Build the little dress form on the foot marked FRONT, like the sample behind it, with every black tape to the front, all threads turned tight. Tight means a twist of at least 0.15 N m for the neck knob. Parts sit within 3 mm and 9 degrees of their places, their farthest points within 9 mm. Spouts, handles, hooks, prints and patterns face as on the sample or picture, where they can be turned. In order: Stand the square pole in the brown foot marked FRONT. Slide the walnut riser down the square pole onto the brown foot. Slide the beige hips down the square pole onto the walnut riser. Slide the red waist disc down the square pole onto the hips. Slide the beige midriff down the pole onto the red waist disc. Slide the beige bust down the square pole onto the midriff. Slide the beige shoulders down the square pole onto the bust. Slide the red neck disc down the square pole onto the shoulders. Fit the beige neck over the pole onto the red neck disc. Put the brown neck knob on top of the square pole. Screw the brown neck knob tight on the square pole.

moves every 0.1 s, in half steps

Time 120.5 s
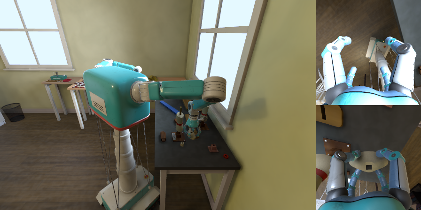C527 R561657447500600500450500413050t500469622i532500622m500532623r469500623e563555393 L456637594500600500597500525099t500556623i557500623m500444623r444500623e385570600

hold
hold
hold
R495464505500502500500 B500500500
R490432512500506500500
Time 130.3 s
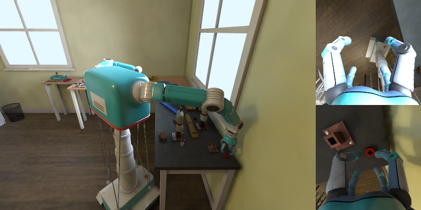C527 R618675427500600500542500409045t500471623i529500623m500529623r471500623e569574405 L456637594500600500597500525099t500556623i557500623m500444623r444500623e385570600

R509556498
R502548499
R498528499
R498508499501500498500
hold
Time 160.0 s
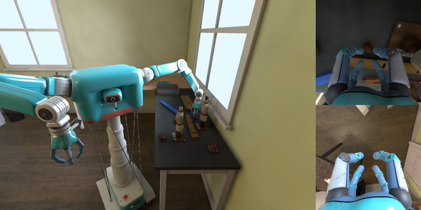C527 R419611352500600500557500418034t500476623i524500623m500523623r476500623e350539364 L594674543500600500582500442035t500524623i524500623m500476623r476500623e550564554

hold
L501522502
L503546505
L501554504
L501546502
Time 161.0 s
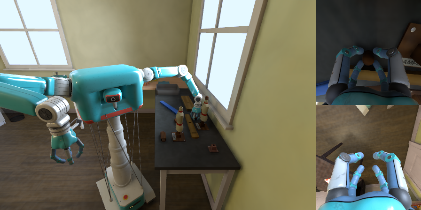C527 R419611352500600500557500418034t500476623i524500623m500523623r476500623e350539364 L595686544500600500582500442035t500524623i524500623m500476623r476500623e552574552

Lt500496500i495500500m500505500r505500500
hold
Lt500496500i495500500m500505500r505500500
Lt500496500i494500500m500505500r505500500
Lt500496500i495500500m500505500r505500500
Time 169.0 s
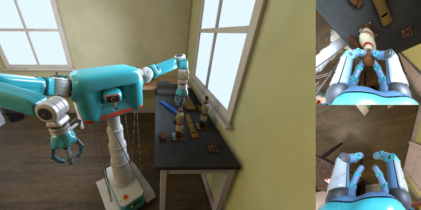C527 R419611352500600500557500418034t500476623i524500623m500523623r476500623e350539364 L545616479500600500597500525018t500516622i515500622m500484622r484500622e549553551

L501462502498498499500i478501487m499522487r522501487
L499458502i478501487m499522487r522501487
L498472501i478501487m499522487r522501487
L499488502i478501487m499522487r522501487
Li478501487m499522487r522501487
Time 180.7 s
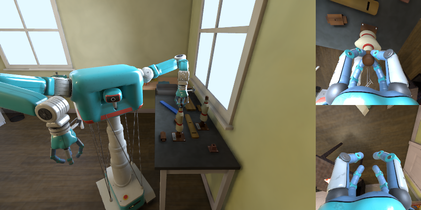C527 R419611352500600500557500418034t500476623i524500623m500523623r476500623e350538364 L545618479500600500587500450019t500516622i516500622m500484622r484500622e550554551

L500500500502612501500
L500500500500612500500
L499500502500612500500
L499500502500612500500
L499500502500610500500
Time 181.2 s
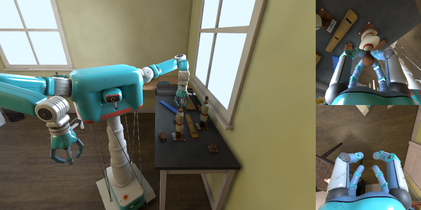C527 R419611352500600500557500418034t500476623i524500623m500523623r476500623e350538364 L545618479500600500492500400019t500516622i516500622m500484622r484500622e550554550

L499500502501610498500
L498500501501612498500
L498500501502612501500
L499500502502612501500
L500500500500612500500
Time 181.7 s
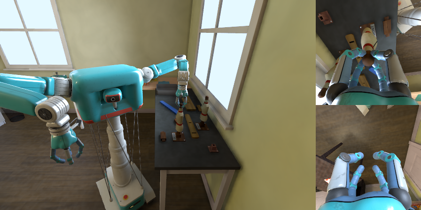C527 R419611352500600500557500418034t500476623i524500623m500523623r476500623e350538364 L545618479500600500411500455019t500516622i516500622m500484622r484500622e550555550

L500500500500612500500e499494498
L499500502502612501500
L499500502502612501500
L499500502500612500500
L499500502500612500500
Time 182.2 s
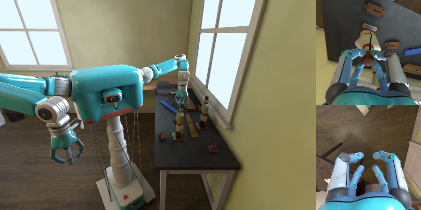C527 R419611352500600500557500418034t500476623i524500623m500523623r476500623e350539364 L545618479500600500410500545019t500516622i516500622m500484622r484500622e550554550

L499500502500612500500
L500500500500610500500
L500500500502604501500
L499500502502566499500
L499500502500524500500
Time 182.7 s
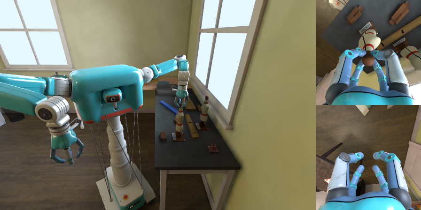C527 R419611352500600500557500418034t500476623i524500623m500523623r476500623e350539364 L545619479500600500489500599019t500516622i516500622m500484622r484500622e550555550

L498500501500504500500
hold
hold
L499496502t500490495i484500492m500516492r516500492
L499494502t500496499i494500498m500506498r506500498
Lt500501500i501500500m500499500r499500500
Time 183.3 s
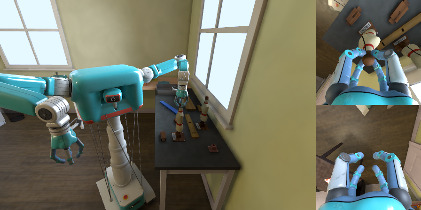C527 R419611352500600500557500418034t500476623i524500623m500523623r476500623e350539364 L545618479500600500491500600020t500516622i517500622m500484622r484500622e550554550

L500494500500492500500t500502500i502500500m500498500r498500500
L500494500498454499500t500503499i503500499m500497499r497500499
L498496501498412499500t500503499i503500499m500497499r497500499
L498498501500394500500
L499498502500390500500t500501500
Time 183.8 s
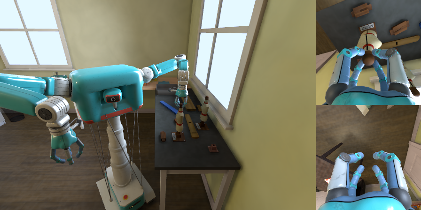C527 R419611352500600500557500418034t500476623i524500623m500523623r476500623e350539364 L545618479500600500450500587028t500521622i520500622m500480622r480500622e550554550

L500498500498388499500r498500500
L499498502498388499500t500501501i502500501m500498501r498500501
L499498502498388501500t500502501r498500501
L499498502498388501500i502500501m500498501
L499498502500388500500
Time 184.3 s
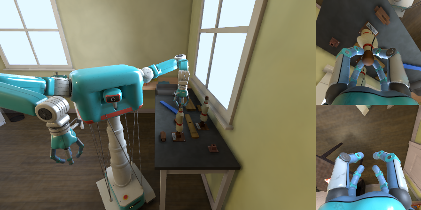C527 R419611352500600500557500418034t500476623i524500623m500523623r476500623e350539364 L545618479500600500400500492032t500523623i523500623m500477623r477500623e549554551

L498496501500388500500t500501500r499500500
L498496499498388499500
L500498500498390499500
L499498502500388500500
L499498502500388500500
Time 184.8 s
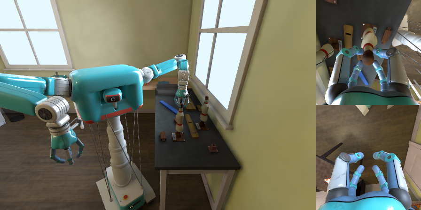C527 R419611352500600500557500418034t500476623i524500623m500523623r476500623e350539364 L545618479500600500456500410033t500524623i523500623m500477623r476500623e550554550

L500498500498390499500
L498498501498388499500
L498498501500388500500
L499498502500388500500
L500498500498388499500
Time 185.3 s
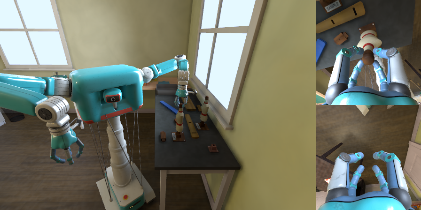C527 R419611352500600500557500418034t500476623i524500623m500523623r476500623e350539364 L545618479500600500554500416033t500524623i523500623m500477623r476500623e550554550

L499498502498388499500
L499496502498390499500e498492499
L499496502500388500500
L500496500500388500500
L498498499498388501500
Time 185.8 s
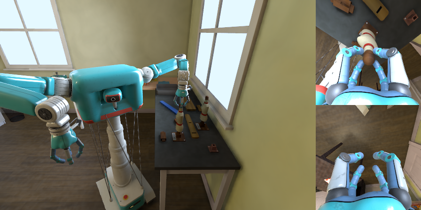C527 R419611352500600500557500418034t500476623i524500623m500523623r476500623e350538364 L545618479500600500600500503033t500524623i523500623m500477623r476500623e550554550

L500498500498388499500
L499498502500388500500
L499498502500388500500
L499498502498396499500
L498498501498434499500
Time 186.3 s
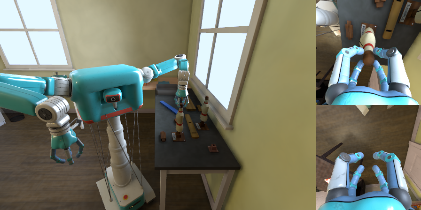C527 R419611352500600500557500418034t500476623i524500623m500523623r476500623e350538364 L545618479500600500551500586033t500524623i523500623m500477623r476500623e549553550

hold
hold
hold
Lt500496500i496500500m500504500r505500500
hold
Lt500496500i496500500m500505500
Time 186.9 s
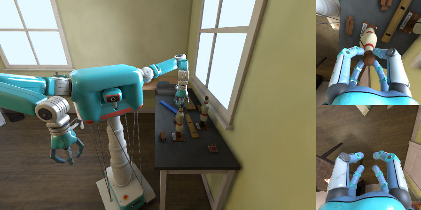C527 R419611352500600500557500418034t500476623i524500623m500523623r476500623e350538364 L545618479500600500542500591030t500522623i522500623m500478623r478500623e549553550

Lt500496500i495500500m500505500r505500500
Lt500496500m500505500r505500500
Lt500499500i495500500m500501500r501500500
Lt500497498i495500497m500506497r506500497
Lt500491495i487500493m500514492r514500492
Lt500485492i480500488m500522488r522500487
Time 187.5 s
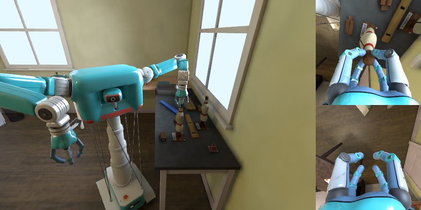C527 R419611352500600500557500418034t500476623i524500623m500523623r476500623e350538364 L545618479500600500542500591022t500518623i517500623m500483623r482500623e549553550

L500496500t500485492i479500488m500522488r523500487
L499498502r522500488
L499500502
L499502504500524500500
L499502502502568501500
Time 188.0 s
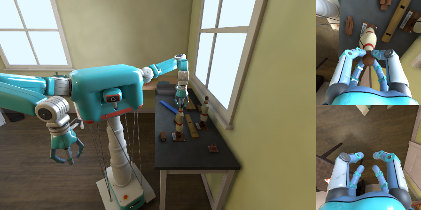C527 R419611352500600500557500418034t500476623i524500623m500523623r476500623e350538364 L545618479500600500547500588020t500517622i517500622m500484622r483500622e549553551

L499502502502600501500
L499502502500610500500
L499500502500612500500
L498500501502614501500
L499502502502614499500
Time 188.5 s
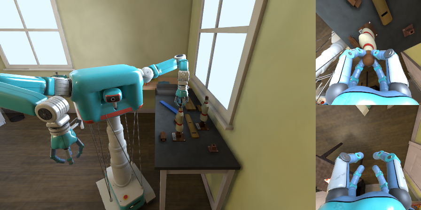C527 R419611352500600500557500418034t500476623i524500623m500523623r476500623e350538364 L545618479500600500599500510020t500517622i517500622m500484622r483500622e550554551

L499502502501612498500
L499500502500612500500
L499500502502612501500e500496500
L499502502502612501500
L498500501500612500500
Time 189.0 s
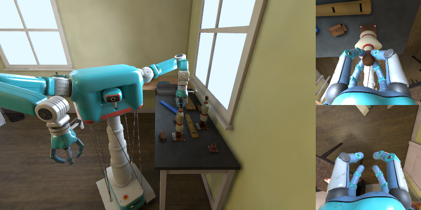C527 R419611352500600500557500418034t500476623i524500623m500523623r476500623e350538364 L545619479500600500568500427020t500517622i517500622m500484622r483500622e549553550

L499500502500612500500
L499502502501612498500
L499502502502612499500
L499500502502612501500
L500500500500612500500
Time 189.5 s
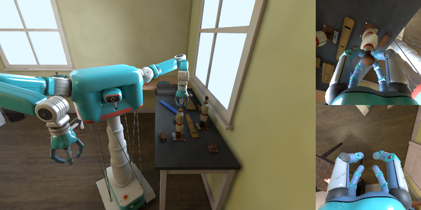C527 R419611352500600500557500418034t500476623i524500623m500523623r476500623e350538364 L545619479500600500472500404020t500517622i517500622m500484622r484500622e550554550

L499500502500612500500
L499500502502612501500
L499502502502612501500
L500502500500612500500
L499500502500612500500
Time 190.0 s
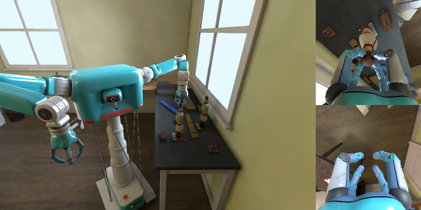C527 R419611352500600500557500418034t500476623i524500623m500523623r476500623e350538364 L545619479500600500403500475020t500517622i516500622m500484622r484500622e550554551

L499500502500610500500
L498500501502612501500
L498500501502612501500
L499502502500612500500
L499500502500612500500e498496499
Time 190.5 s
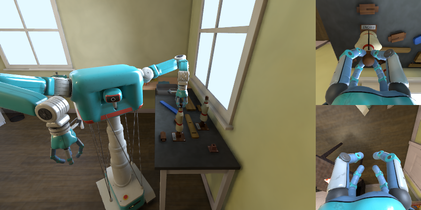C527 R419611352500600500557500418034t500476623i524500623m500523623r476500623e350538364 L545619479500600500428500569020t500517622i516500622m500484622r483500622e550555551

L499500502502612499500
L500500500502588501500
L499500502500544500500
hold
hold
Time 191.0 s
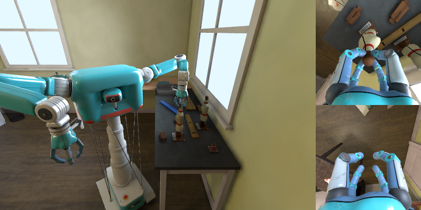C527 R419611352500600500557500418034t500476623i524500623m500523623r476500623e350539364 L545619479500600500491500600020t500517622i516500622m500484622r483500622e549554551

hold
L500496500t500493497i489500495m500511495r511500495
L500494500t500500501i499500500m500501500r501500500
L499494502t500501500i501500500m500499500r499500500
L498494501500492500500t500502500i502500500m500498500r498500500
L498496501500454500500t500503499i503500499m500497499r497500499
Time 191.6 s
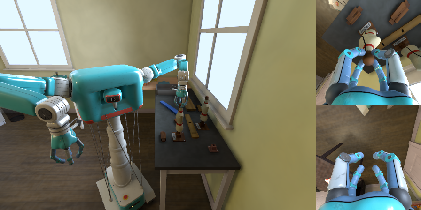C527 R419611352500600500557500418034t500476623i524500623m500523623r476500623e350539364 L545618479500600500489500599024t500519623i519500623m500481623r481500623e549554551

L500496500500412500500
L499498502500392500500
L499498502498390499500i502500500m500498500r498500500
L499498502498390499500t500501501i502500501m500498501r498500501
L499498502498388499500i502500501m500498501
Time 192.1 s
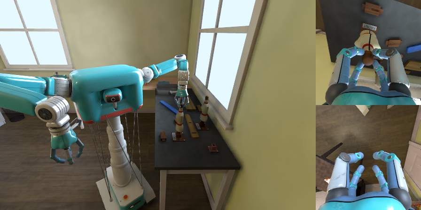C527 R419611352500600500557500418034t500476623i524500623m500523623r476500623e350539364 L545618479500600500409500542030t500522623i522500622m500478623r478500623e549554551

L500498500498388501500t500502501i502500501r498500501
L500498500498388501500m500499500
L499496502500388500500m500499500
L498496501500388500500
L498498499498388499500
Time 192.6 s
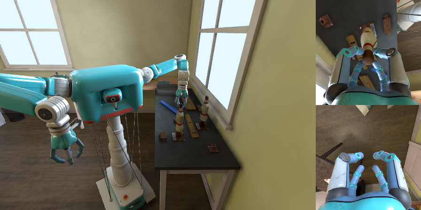C527 R419611352500600500557500418034t500476623i524500623m500523623r476500623e350539364 L545618479500600500412500453033t500523623i523500623m500477623r477500623e549554551

L499498502498388499500
L499498502500388500500
L499498502500388500500
L500498500498388499500
L499498502498388499500
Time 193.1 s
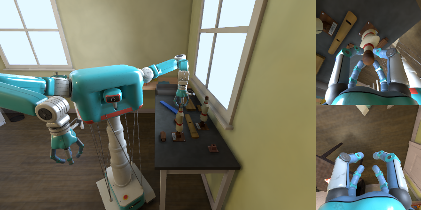C527 R419611352500600500557500418034t500476623i524500623m500523623r476500623e350539364 L545618479500600500506500400033t500523623i523500623m500477623r477500623e549554551

L498498501498388499500e498492499
L498498501500388500500
L500496500498388499500
L500498500498388501500
L499498502498388501500
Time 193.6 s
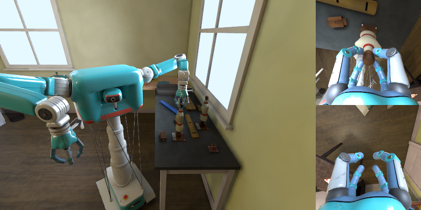C527 R419611352500600500557500418034t500476623i524500623m500523623r476500623e350539364 L545618479500600500583500445033t500523623i523500623m500477623r477500623e549553551

L498498501500390500500
L498498501500390500500
L500498500500388500500
L499496502500388500500
L499496502498388499500
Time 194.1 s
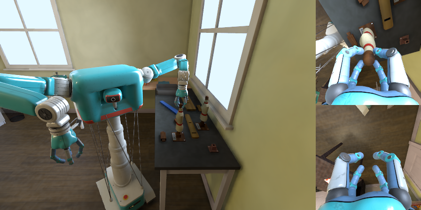C527 R419611352500600500557500418034t500476623i524500623m500523623r476500623e350539364 L545618479500600500586500552033t500523623i523500623m500477623r477500623e549553550

L499498502498388499500
L500498500498396499500
L498498499500434500500
L500498500500474500500
L499498502
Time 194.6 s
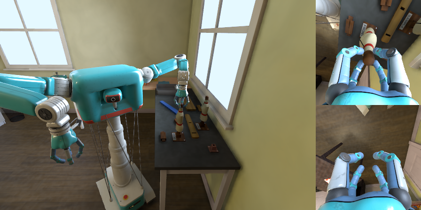C527 R419611352500600500557500418034t500476623i524500623m500523623r476500623e350539364 L545618479500600500540500591033t500523623i523500623m500477623r477500623e549553550

hold
Lt500496500i496500500m500504500r504500500
Lt500495500i495500500m500505500r505500500
Lt500495500r505500500
Lt500495500i495500500m500505500r505500500
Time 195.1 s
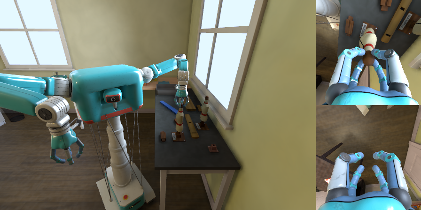C527 R419611352500600500557500418034t500476623i524500623m500523623r476500623e350539364 L545618479500600500541500591025t500519623i519500623m500480623r480500623e549553551

Lt500495500i495500500m500505500r505500500
Lt500499500i495500500m500501500r501500500
Lt500496498i495500497m500506497r506500497
Lt500490494i487500492m500515492r515500492
Lt500484491i479500487m500522487r523500487
Lt500484491i478500487m500523487r523500487
Li479500488
L498498501t500486492
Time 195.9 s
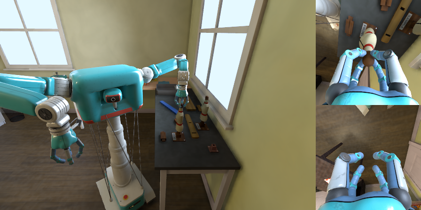C527 R419611352500600500557500418034t500476623i524500623m500523623r476500623e350539364 L545618479500600500541500591019t500515622i516500622m500483622r483500623e549553551

L499502502500508500500
L499502502500546500500
L499502502502588501500
L499500502502608501500
L499500502502610501500
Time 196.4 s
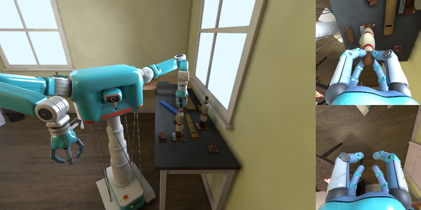C527 R419611352500600500557500418034t500476623i524500623m500523623r476500623e350539364 L545619479500600500582500558019t500515622i515500622m500483622r484500622e549554551

L499500502500612500500
L498500501500612500500
L498500501502612501500
L499500502502612501500
L499500502502612501500e500494500
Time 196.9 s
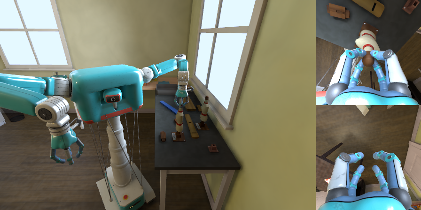C527 R419611352500600500557500418034t500476623i524500623m500523623r476500623e350539364 L545619479500600500595500470019t500515622i516500622m500483622r484500622e549554551

L499500502500612500500
L499500502500612500500
L499500502502612499500
L499500502502612499500
L499500502500612500500
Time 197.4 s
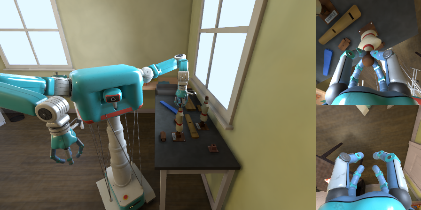C527 R419611352500600500557500418034t500476623i524500623m500523623r476500623e350538364 L545619479500600500523500403019t500515622i516500622m500483622r484500622e549553551

L499500502500612500500
L499500502502612501500
L499500502502612499500
L499500502500612500500
L499500502500612500500
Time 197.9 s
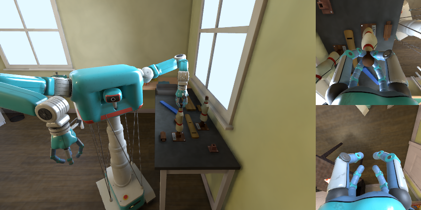C527 R419611352500600500557500418034t500476623i524500623m500523623r476500623e350538364 L545619479500600500429500430019t500515622i516500622m500483622r484500622e549553551

L499500502500612500500
L500500500502612499500
L500500500502612499500
L500500500500612500500
L499500502500612500500
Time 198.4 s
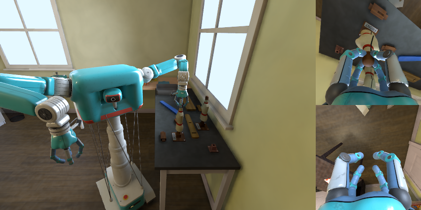C527 R419611352500600500557500418034t500476623i524500623m500523623r476500623e350538364 L545619479500600500403500526019t500515622i515500622m500483622r484500622e550554551

L499500502502612501500
L499500502502610501500
L499500502500612500500
L499500502500604500500
L499500502500566500500
